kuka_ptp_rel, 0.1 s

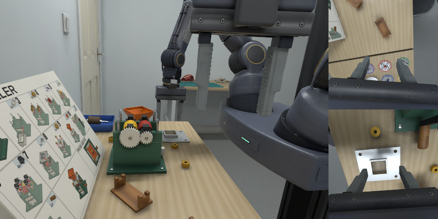R joints 3 31 -4 130 -46 24 -53, 338 -229 93, 0 1 -100, 100 -1 0, 70. L joints 36 5 27 107 -24 67 -105, 374 331 293, 0 0 -100, -96 27 0, 60. Torso joints 529. Base. Camera 490 553 345, -16 -95 -27, -99 15 6

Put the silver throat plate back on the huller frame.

R: PTP_REL {A1 0.05, A2 0.86, A3 -1.67, A4 0.53, A5 -1.70, A6 -1.93, A7 0.69}
